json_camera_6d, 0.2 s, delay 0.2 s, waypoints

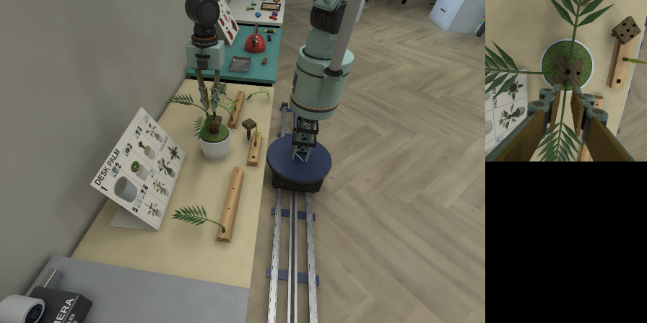R -133 -235 1006, -2 72 69, 99 12 -11, 19. Base. Camera 1583, 2 -69 -72
{"arm": {"position": [-0.133, -0.235, 1.006], "rotation": [0.162, -0.680, 0.715, 0.987, 0.124, -0.105], "gripper": 0.019}, "base": [0.000, 0.000, 0.000]}

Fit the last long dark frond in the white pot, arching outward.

{"arm": {"position": [-0.133, -0.231, 0.996], "rotation": [0.154, -0.689, 0.708, 0.988, 0.118, -0.101], "gripper": 0.024}, "base": [0.000, 0.000, 0.000]}
